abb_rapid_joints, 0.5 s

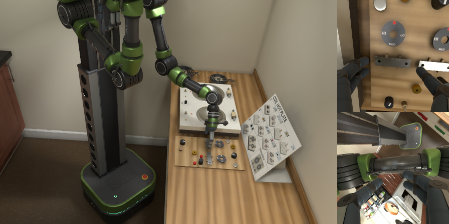R joints -1 61 119 -1 112 1, 304 -214 1597, -47 -1 -88, 88 0 -47, 40, tips 0 -29 145, 12 28 146, -12 28 146. L joints 7 12 73 35 -63 118, 584 229 919, 0 0 -100, 71 -70 0, 94, tips 0 56 146, 12 -55 147, -12 -55 146. Torso joints 825. Base. Camera 1270 -823 2049, -55 57 -62, 68 73 6
T_ROB_R: MoveAbsJ [-1.3,61.3,118.6,-0.8,112.3,0.6], vmax, fine, tool0;
T_ROB_R: g_MoveTo 39.9;
T_ROB_R: Set_thumb [0.0,-29.1,145.4];
T_ROB_R: Set_index [11.5,27.9,146.3];
T_ROB_R: Set_middle [-11.5,27.9,146.3];
T_ROB_L: MoveAbsJ [7.2,12.2,73.3,34.5,-62.6,118.1], vmax, fine, tool0;
T_ROB_L: g_MoveTo 93.7;
T_ROB_L: Set_thumb [0.0,55.9,145.7];
T_ROB_L: Set_index [11.5,-54.9,147.0];
T_ROB_L: Set_middle [-11.5,-54.9,146.4];
Set_torso [824.9];
Set_base [0.0,0.0,0.0];

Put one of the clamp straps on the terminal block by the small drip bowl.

T_ROB_R: g_MoveTo 40.2;
T_ROB_R: Set_thumb [0.0,-28.7,145.5];
T_ROB_R: Set_index [11.5,28.2,146.4];
T_ROB_R: Set_middle [-11.5,28.2,146.4];
T_ROB_L: MoveAbsJ [7.1,12.6,69.7,35.4,-59.9,116.2], vmax, fine, tool0;
T_ROB_L: g_MoveTo 94.5;
T_ROB_L: Set_thumb [0.0,55.5,145.6];
T_ROB_L: Set_index [11.5,-55.8,146.5];
T_ROB_L: Set_middle [-11.5,-54.7,146.3];
Set_base [0.2,-0.1,0.0];
